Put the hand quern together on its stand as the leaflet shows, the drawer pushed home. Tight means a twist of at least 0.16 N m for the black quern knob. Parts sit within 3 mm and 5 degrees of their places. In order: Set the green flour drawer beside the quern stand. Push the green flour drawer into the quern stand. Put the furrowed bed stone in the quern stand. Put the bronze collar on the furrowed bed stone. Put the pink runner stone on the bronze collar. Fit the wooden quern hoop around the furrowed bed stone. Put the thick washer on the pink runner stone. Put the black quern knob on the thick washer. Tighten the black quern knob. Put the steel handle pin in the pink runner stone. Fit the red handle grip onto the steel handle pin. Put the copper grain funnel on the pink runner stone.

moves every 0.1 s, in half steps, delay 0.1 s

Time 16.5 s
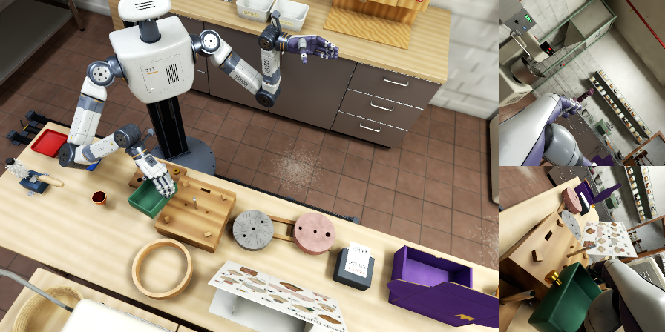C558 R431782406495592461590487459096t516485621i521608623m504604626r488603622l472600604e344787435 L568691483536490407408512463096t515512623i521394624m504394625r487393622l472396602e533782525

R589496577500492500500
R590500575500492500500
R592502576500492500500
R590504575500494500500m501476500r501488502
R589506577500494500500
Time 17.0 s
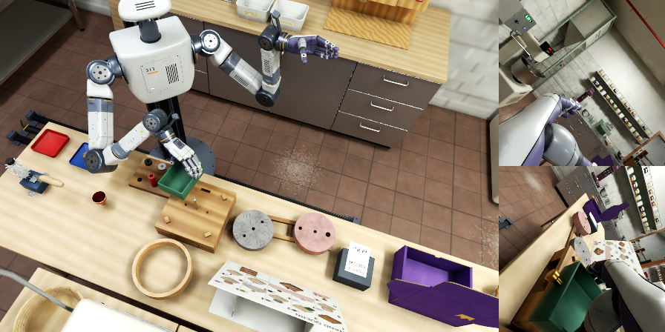C558 R454782425498592460593487465096t516486622i521609622m504605625r487605622l472600604e369789434 L568691483536490407408512463096t515512623i521394624m504394625r487393622l472396602e533782525

R592510576500492500500
R588516574501492498500e579484507
R586524573501492498500e566464493
R573542559500494500500e548476499
R559564545e532508518
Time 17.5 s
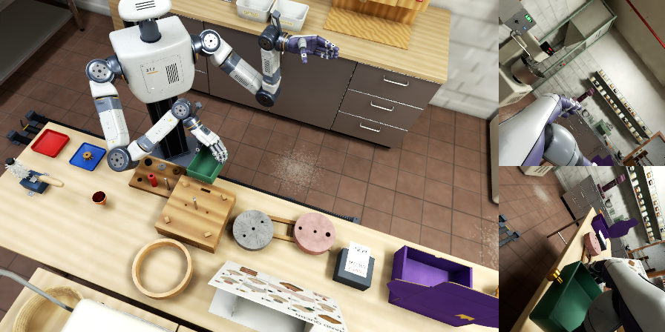C558 R476787443500592460595487470096t517486622i520610621m504606625r487606622l472600604e389785435 L568691483536490407408512463096t515512623i521394624m504394625r487393622l472396602e533782525

R539584525501496498500e504532526
R517592507e478538521
R502586496
R497566492500500500500t494528503i500477506m502474501r501486503
R498542495
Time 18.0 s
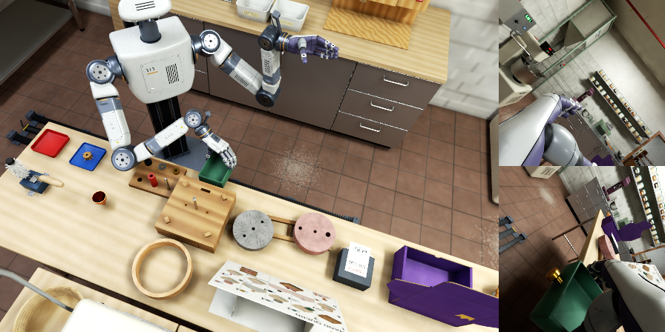C558 R481808446501592460595487472096t517486622i520611621m504606625r487606622l472600604e386793440 L568691483535490407408512464096t515512623i521394624m504394625r487393622l472396602e533782525

R499518497
hold
hold
hold
R497494497507496505500
R496488494511492509500
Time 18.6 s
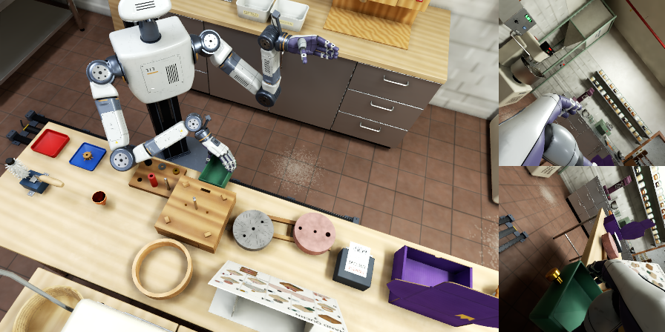C558 R481810445501592461595487472096t517486622i521611621m504607626r488606622l472600604e384794440 L568691483535490407408512464096t515512623i521394624m504394625r487393622l472396602e533782525

R496484490513492510500
R495486491511494509500
R498492495508496506500
hold
R500498500
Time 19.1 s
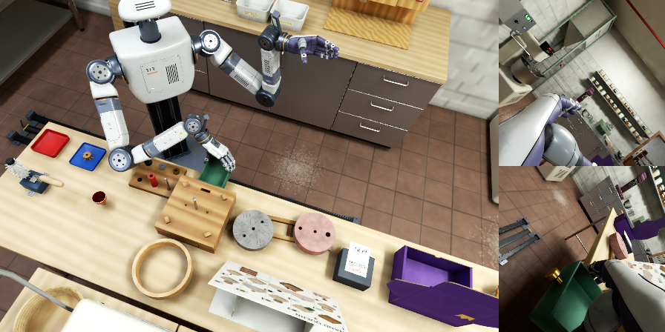C558 R480808444496595470597496476096t517486622i521611621m504607626r488606622l472600604e385791438 L568691483535490407408512464096t515512623i521394624m504394625r487393622l472396602e533782525

hold
hold
R499500497498500499500
R499502493496502498500i501477505m501474500
R497502488
R495500485
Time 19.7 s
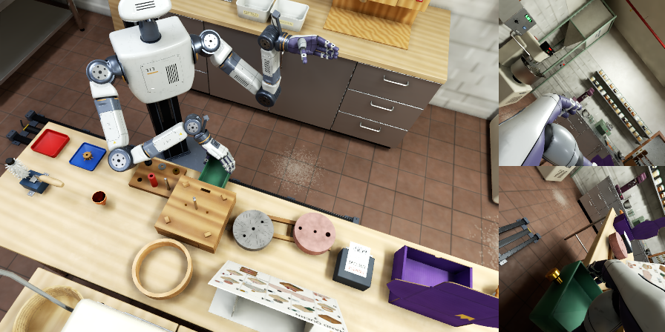C558 R479808442497595468597495475096t517486622i521610621m504606626r488606622l472600604e384791438 L568691483535490407408512464096t515512623i521394624m504394625r487393622l472396602e533782525

R494498484497500501500
R495498485
R496500490
hold
hold
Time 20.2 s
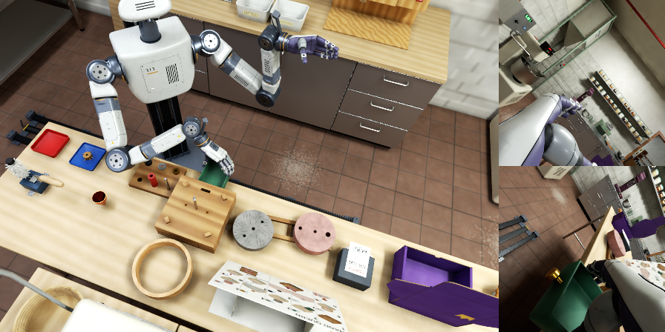C558 R478808439496594467597495475096t517486622i521610621m504606626r488606622l472600604e382791437 L568691483535490407408512464096t515512623i521394624m504394625r487393622l472396602e533782525

hold
R495500485
R489500469
R485500459501500498500
R488500462
R492500477
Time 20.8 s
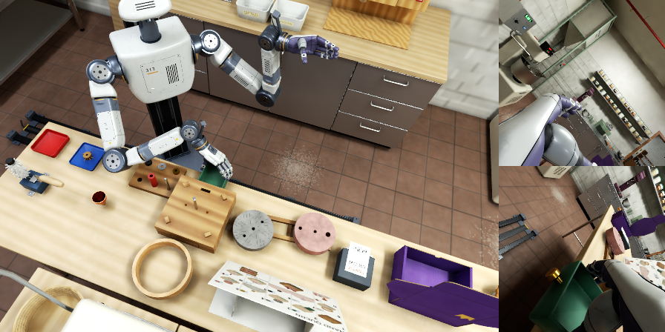C558 R476808433497595468597495476096t517486622i521610621m504606626r488606622l472600604e378790435 L568691483535490407408512464096t515512623i521394624m504394625r487393622l472396602e533782525

hold
hold
hold
R500500500t497521503i501483505m500480501r501490502
R499500497t498507502i500494502m500493501r500497501
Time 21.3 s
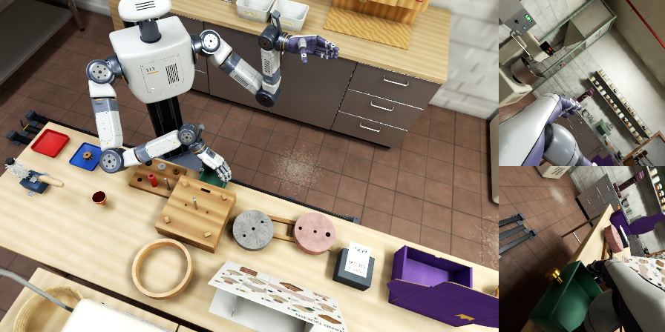C558 R476808431497595468597495476096t517486622i521610621m504607626r488606622l472600604e377790435 L568691483535490407408512464096t515512623i521394624m504394625r487393622l472396602e533782525

Rt500499500i500501500m500501500r500501499l500501499
R499500502t499497499i500503498m500503498r500503498l500503498
R504502510499502502500t500498499i500505497m500505497r500505497l500506497
R510506524498504504500t499490495i500517487m500516489r500512492l499514491
R520514550498508506500t499487491i500513490m500514490r500510494l500512491
